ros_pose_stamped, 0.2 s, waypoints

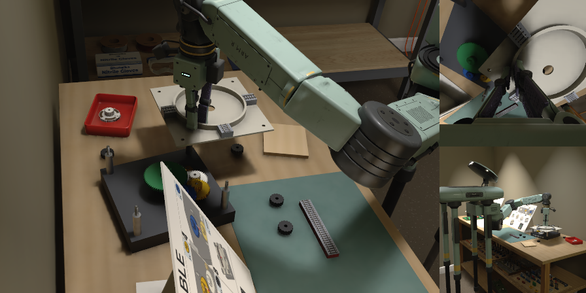R 690 -92 139, -1 -1 -100, -63 -78 1, 7. Base. Camera 880 662 703, -24 -74 -63, -96 25 7
pose: {position: {x: 0.6897, y: -0.0920, z: 0.1387}, orientation: {x: 0.942, y: -0.334, z: -0.002, w: 0.005}}
gripper: {position: 0.0068}
base: {forward: 0.0000, left: 0.0000, turn_left: 0.000}

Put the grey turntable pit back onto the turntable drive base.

pose: {position: {x: 0.7217, y: -0.0487, z: 0.1387}, orientation: {x: 0.938, y: -0.346, z: 0.000, w: 0.003}}
gripper: {position: 0.0000}
base: {forward: 0.0000, left: -0.0005, turn_left: 0.000}
